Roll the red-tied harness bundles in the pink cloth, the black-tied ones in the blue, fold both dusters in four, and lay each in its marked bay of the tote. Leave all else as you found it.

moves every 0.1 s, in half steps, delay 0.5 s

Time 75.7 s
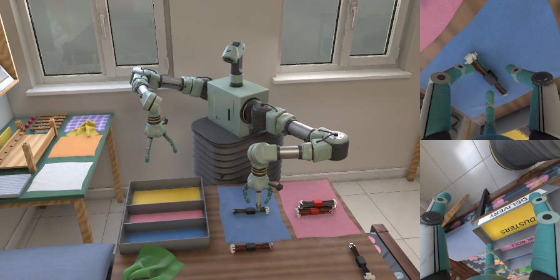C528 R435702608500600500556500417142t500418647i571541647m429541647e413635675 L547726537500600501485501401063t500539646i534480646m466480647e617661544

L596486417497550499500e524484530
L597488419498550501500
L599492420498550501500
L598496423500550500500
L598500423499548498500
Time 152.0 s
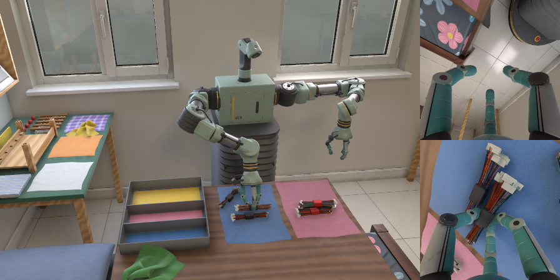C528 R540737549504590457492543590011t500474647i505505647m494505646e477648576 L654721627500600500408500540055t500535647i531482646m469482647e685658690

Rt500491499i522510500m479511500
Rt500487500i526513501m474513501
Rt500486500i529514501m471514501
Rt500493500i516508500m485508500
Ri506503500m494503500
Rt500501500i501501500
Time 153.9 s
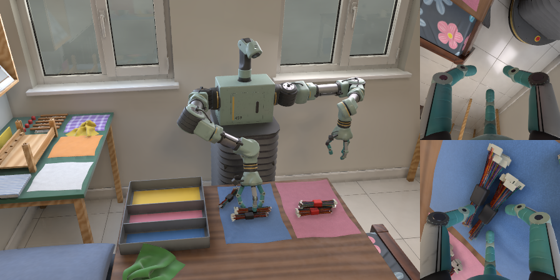C528 R540737548504590457492543590062t500461646i534520646m466520647e477648576 L654721627500600500408500540055t500535647i531482646m469482647e685658690

R501498490
R499498491
R500498496
hold
hold
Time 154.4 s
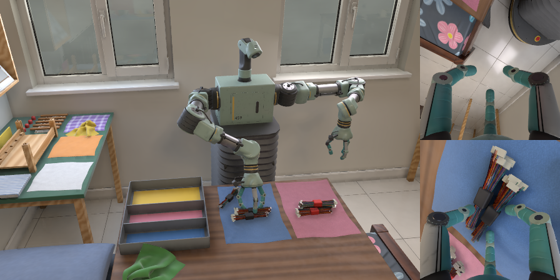C528 R540737546504590457492543590062t500461646i534520646m466520647e477648576 L654721627500600500408500540055t500535647i531482646m469482647e685658690

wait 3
R498488504m499499500
R497476509
R495460515
R493450523500498500500m501500500e491460508
R488452526504492502500m501500500e485460510
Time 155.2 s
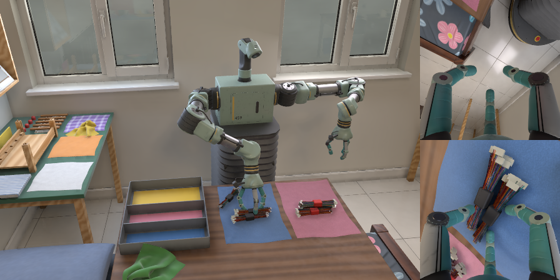C528 R540737544504590457492543590062t500461646i533520646m466520647e477649576 L654721627500600500408500540055t500535647i531482646m469482647e685658690

R483460530510482505500e483462511
R474470531515472509500
R466476532522464512500
R455480534523458514500
R448482533526456514500
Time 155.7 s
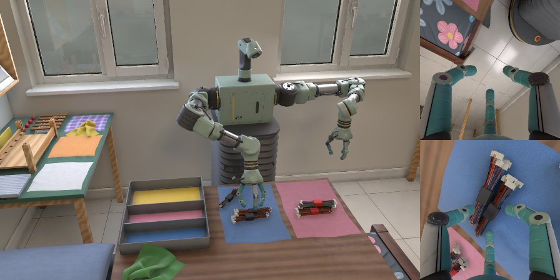C528 R540730548504590457490543590062t500461646i534520646m466519647e476643577 L654721627500600500408500540055t500535647i531482646m469482647e685658690

R444486536526456514500
R444488536526456514500
R447492536523456514500
R450498537523454514500
R451504538521454510500
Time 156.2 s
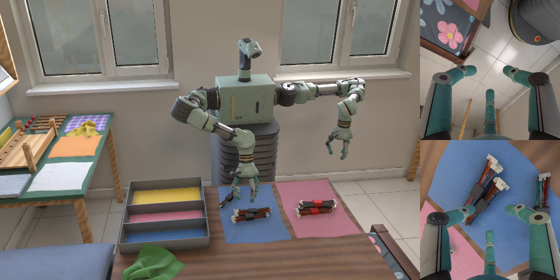C528 R532726554505596472464528589061t500461646i534520646m466519647e469637580 L654721627500600500408500540055t500535647i531482646m469482647e685658690

R454512539520452509500
R455520541519452507500
R458526541518452505500
R463526535515460505500
R472524530512468504500
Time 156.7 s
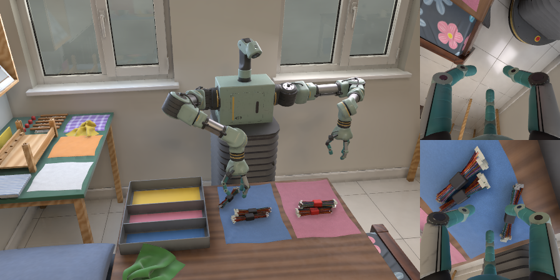C528 R523726561502599488437511577061t500461646i534520646m466519647e461634582 L654721627500600500408500540055t500535647i531482646m469482647e685658690

R481514519
hold
hold
R497500502500498500500
hold
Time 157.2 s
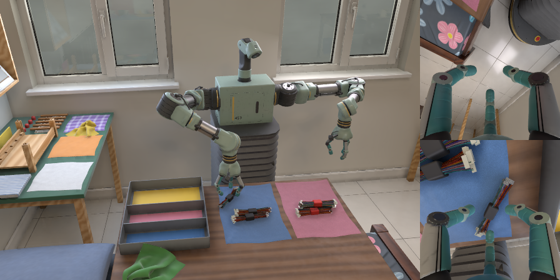C528 R516730568501600498419502559061t500461646i534520646m466519647e456636584 L654721627500600500408500540055t500535647i531482646m469482647e685658690

hold
R498498501
R498500501
R498508501
R497518502
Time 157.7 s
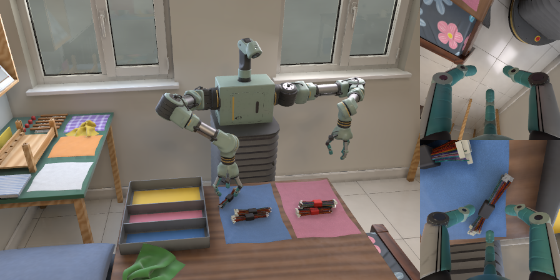C528 R515732569500600500416500555061t500461646i534520646m466519647e456637584 L654721627500600500408500540055t500535647i531482646m469482647e685658690

R498530504
R496536505500498500500
R498534504
R497524502
hold
hold
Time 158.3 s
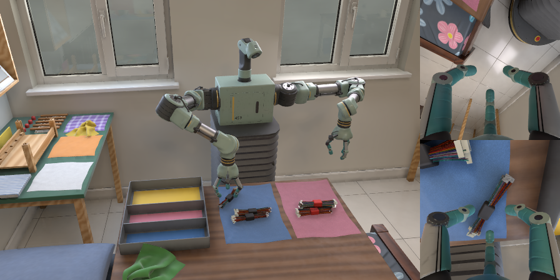C528 R515734569500600500416500555061t500461646i534520646m466519647e456638583 L654721627500600500408500540055t500535647i531482646m469482647e685658690

hold
hold
Rt500505500i496497500m505498500
hold
Rm504498500
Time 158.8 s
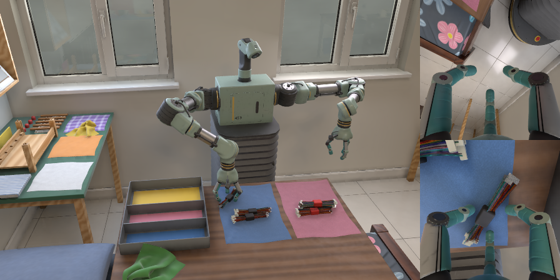C528 R514739569500600500416500554061t500461646i534520646m466519647e457642582 L654721627500600500408500540055t500535647i531482646m469482647e685658690

Rt500504500i496498500m504497500
Rt500504500i496498500m504497500
Rt500504500m504497500
Rt500504500i496498500m504498500
Rt500504500i496498500m504498500
Rt500504500m504498500
Rt500504500i497498500m504498500
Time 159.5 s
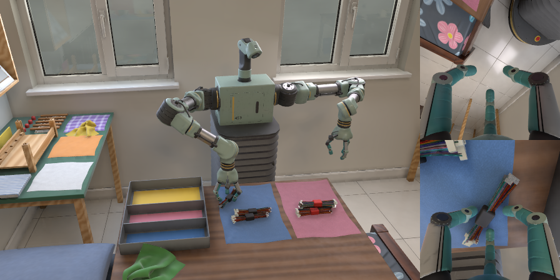C528 R514739569500600500416500554048t500468646i528516646m473516647e456642582 L654721627500600500408500540055t500535647i531482646m469482647e685658690

Rt500504500i497498500m504498500
Rt500504500i497498500m504497500
Rt500504500i496498500m504497500
Rt500499500m505497500
Rt500499500i496498501m505497500
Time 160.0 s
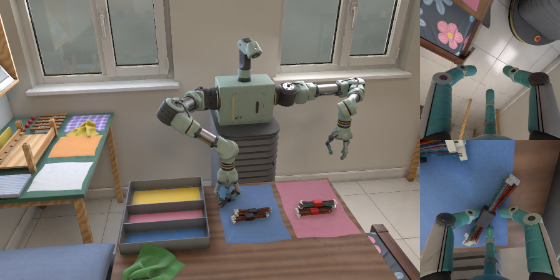C528 R514739569500600500416500554037t500473646i524514646m478513647e456642582 L654721627500600500408500540055t500535647i531482646m469482647e685658690

Ri496497500m505496499
Ri496497500m506496499
Ri495497500
Ri495497500m505496500
Ri495497500m505496500
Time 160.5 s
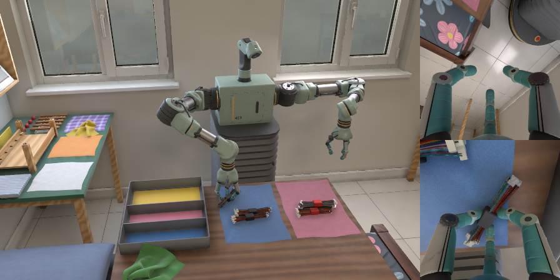C528 R514739569500600500416500554028t500475647i519511647m483511647e456642582 L654721627500600500408500540055t500535647i531482646m469482647e685658690

Ri495496499m505496499
Ri495496499m506495499
Ri495496499m506495498
Ri495496499m506495499
Ri495496500
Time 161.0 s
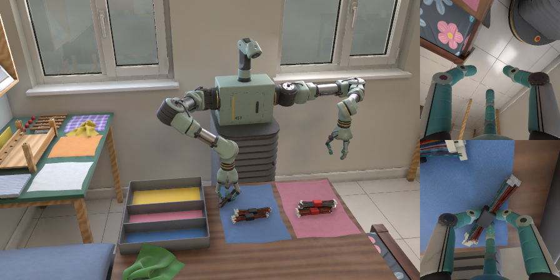C528 R514739569500600500416500554021t500474647i513508647m489508648e456642582 L654721627500600500408500540055t500535647i531482646m469482647e685658690

Ri495496499
Rt500507497i494496496m507494495
Rt500513495i488492491m513491490
Rt500517493i484490487m518488486
hold
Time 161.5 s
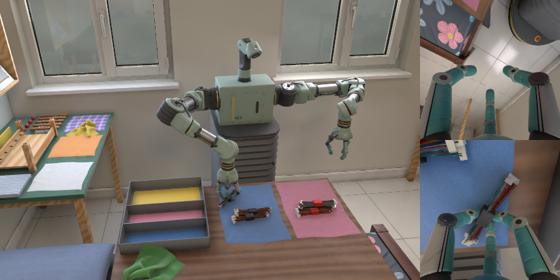C528 R514739569500600500416500554015t500472648i508506647m494506648e456641582 L654721627500600500408500540055t500535647i531482646m469482647e685658690

Ri485491489m516489488
hold
hold
R498486501
R498474501
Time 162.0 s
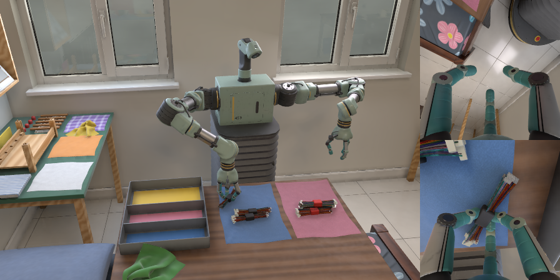C528 R514739569500600500416500554011t500473647i506504646m495504647e456642582 L654721627500600500408500540055t500535647i531482646m469482647e685658690

R500456500
R503446498500502500500
R506442494500508500500
R511446488500518500500
R523454476500530500500
R535460461500542500500
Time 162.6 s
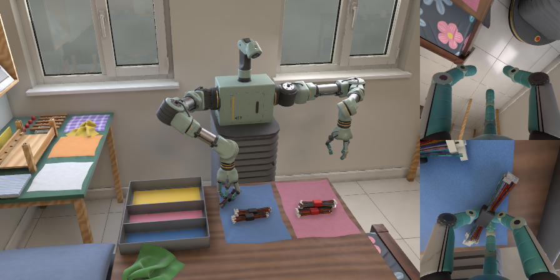C528 R514737569500600500416500554011t500473647i506504646m495505647e456640582 L654721627500600500408500540055t500535647i531482646m469482647e685658690

R546466449500548500500
R555470441500552500500
R557480437500552500500
R557486437499552498500
R556498436499552498500
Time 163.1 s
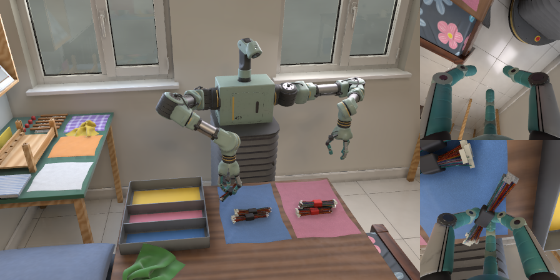C528 R517727567500600500422500562011t500473647i506504646m495505647e458635583 L654721627500600500408500540055t500535647i531482646m469482647e685658690

R553506435499554498500
R550514437499554498500
R544520443500552500500
R532524458500544500500
R520524473500534500500
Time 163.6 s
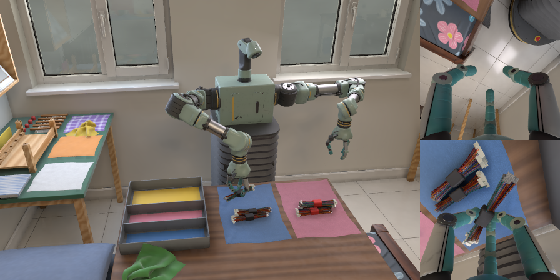C528 R529723554500600500450500587011t500473647i506504646m495505647e469636580 L654721627500600500408500540055t500535647i531482646m469482647e685658690

R509526485497520499500
R503526493497510499500
R501524497
R500520500
hold
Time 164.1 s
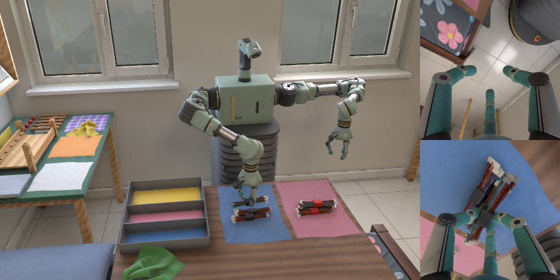C528 R537727544500600501478499598011t500473647i506504646m495505647e480642577 L654721627500600500408500540055t500535647i531482646m469482647e685658690

hold
hold
hold
R497498502i485491490
Rt500510496i494496494m506495493
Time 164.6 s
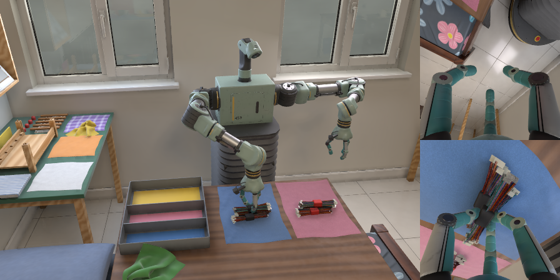C528 R538732542500600500485500599011t500473647i506504646m495505647e482646576 L654721627500600500408500540055t500535647i531482646m469482647e685658690

Rt500499499i511506500m488505499
R498498501t500492500i522512501m479510500
Rt500491500i525513501m474512501
Rt500492500i520510501m478511501
Rt500497500i509505500m489506500
Ri502501500m497502500
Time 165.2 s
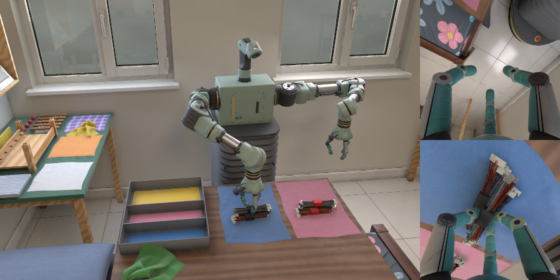C528 R538733542500600500485500599012t500473647i507505645m495505646e482646576 L654721627500600500408500540055t500535647i531482646m469482647e685658690

hold
hold
hold
hold
hold
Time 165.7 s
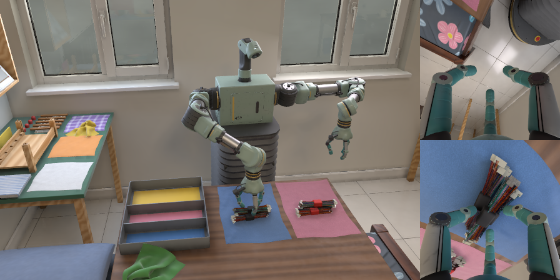C528 R538733542500600500485500599057t500464646i532518646m468518646e482646576 L654721627500600500408500540055t500535647i531482646m469482647e685658690

hold
hold
hold
hold
R498486504
